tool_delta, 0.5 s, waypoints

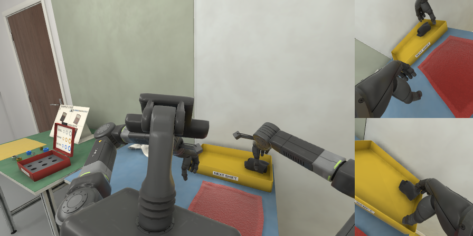R 351 403 674, 6 99 14, 39 -15 91, 84, tips 15 -3 125, 21 96 125, 4 96 125, -12 97 122, -28 97 106. L 38 399 577, -1 100 0, -61 -1 -80, 44, tips 15 -17 124, 21 -76 125, 4 -77 125, -13 -77 122, -27 -79 110. Base. Camera 523, -1 27 96, 100 3 0

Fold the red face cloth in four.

R509352496510501490501t500499500i500500500m500500500r500500500l500500500 L552485523501500504499t500500499i500499500m500500500r500500500l500500500 B500500500
